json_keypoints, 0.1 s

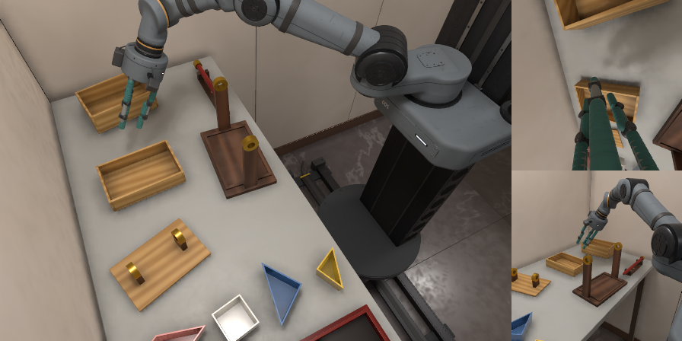R 745 -326 125, 49 9 -87, -66 -62 -43, 41. Base. Camera 752 433 838, -27 -53 -81, -90 45 1
{"arm": {"points": [686.0, -336.9, 229.3, 764.8, -307.6, 138.4, 725.0, -345.0, 112.1]}, "base": [0.0, 0.0, 0.000]}

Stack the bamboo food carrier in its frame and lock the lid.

{"base": [-0.3, -6.0, 0.000]}
